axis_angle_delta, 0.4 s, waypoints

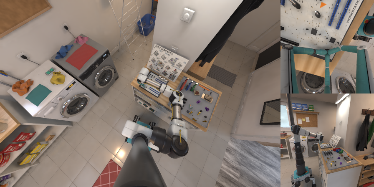R 523 171 9, 0 0 -100, -93 36 0, 3, tips 0 -8 167, 7 4 167, -7 4 167. Base. Camera 38 18 1059, 33 13 -93, 37 -93 0

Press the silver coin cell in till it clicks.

position: 0.0 0.1 -0.8; gripper: 0.4; thumb: 0.0 -0.1 0.1; index: 0.1 0.0 0.0; middle: 0.0 0.0 0.0
base: 0.0 0.0 0.0
